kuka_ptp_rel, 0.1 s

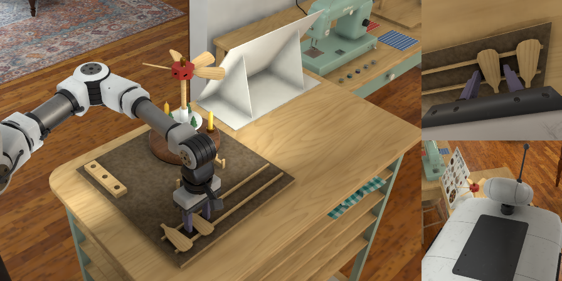R joints -58 91 91 114 89 88 -2, 691 7 27, 0 0 -100, -81 -59 0, 49. Torso joints 651. Base. Camera 594 -786 947, 12 76 -64, 99 -14 2

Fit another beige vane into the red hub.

PTP_REL {A1 0.00, A2 0.00, A3 0.00, A4 0.00, A5 0.00, A6 0.00, A7 -0.09}
GRIP(8.9)
